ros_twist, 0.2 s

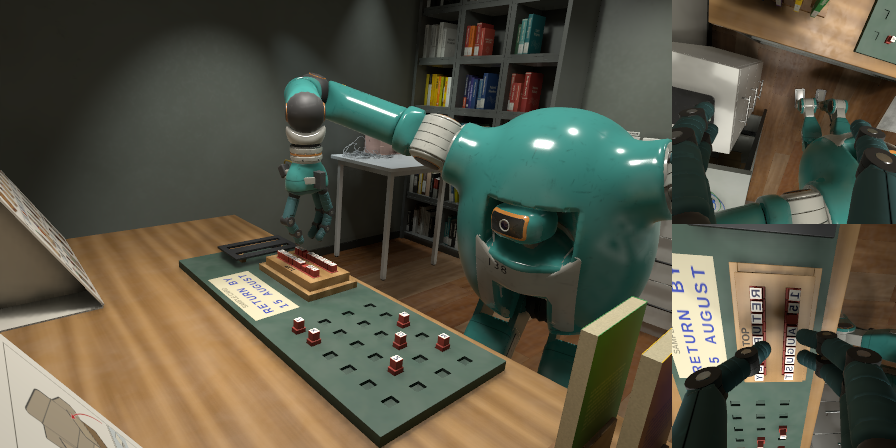R 389 -340 103, -6 0 -100, -99 11 6, 24, tips 0 -21 146, 12 20 147, -12 20 147. L 329 277 321, 0 -1 -100, -1 -100 1, 126, tips 0 75 145, 12 -74 147, -12 -74 147. Base. Camera 1002 219 376, -75 -60 -29, -63 77 4

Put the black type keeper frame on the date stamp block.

right_twist: {linear: {x: -0.007, y: -0.102, z: 0.001}, angular: {x: 0.06, y: -0.01, z: 0.98}}
right_gripper: {position: 0.024}
right_thumb: {thumb_x: 0.000, thumb_y: 0.000, thumb_z: 0.000}
right_index: {index_x: 0.000, index_y: 0.000, index_z: 0.000}
right_middle: {middle_x: 0.000, middle_y: 0.000, middle_z: 0.000}
left_twist: {linear: {x: 0.000, y: 0.000, z: 0.000}, angular: {x: 0.00, y: 0.00, z: 0.00}}
left_gripper: {position: 0.126}
left_thumb: {thumb_x: 0.000, thumb_y: 0.000, thumb_z: 0.000}
left_index: {index_x: 0.000, index_y: 0.000, index_z: 0.000}
left_middle: {middle_x: 0.000, middle_y: 0.000, middle_z: 0.000}
cmd_vel: {linear: {x: 0.000, y: 0.000}, angular: {z: 0.00}}
